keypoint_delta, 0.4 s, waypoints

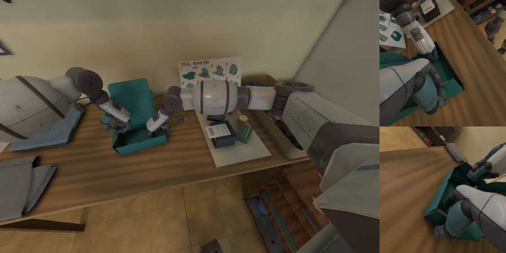R -163 563 436, 4 98 20, -95 10 -31, 34, tips 21 23 153, 21 100 155, 8 54 93. L -353 472 379, -44 88 -16, -83 -47 -30, 0, tips 25 -48 132, 28 -68 135, 8 -56 79. Base. Camera 590, 0 75 66, 100 0 0

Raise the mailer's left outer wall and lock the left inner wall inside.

R494521500519496503506504499t500500500i499513501m500500500 L497504502502502499502502499t501493498i502507496m500500500 B500500500
